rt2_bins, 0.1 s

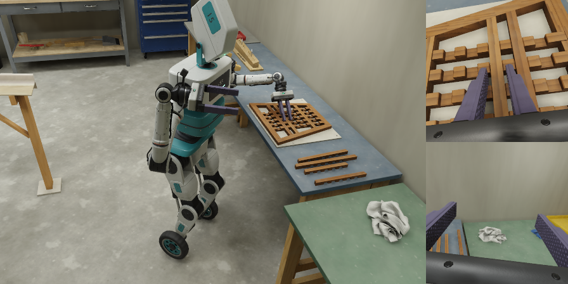R 391 -354 492, 90 43 -7, 43 -90 -1, 128. L 404 392 28, 52 -52 -67, -70 -71 0, 29. Base. Camera 857 -1404 1130, -38 72 -58, 87 49 4

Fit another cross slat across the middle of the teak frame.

0 128 128 128 128 128 128 0 128 128 134 128 128 128 187 128 128 128
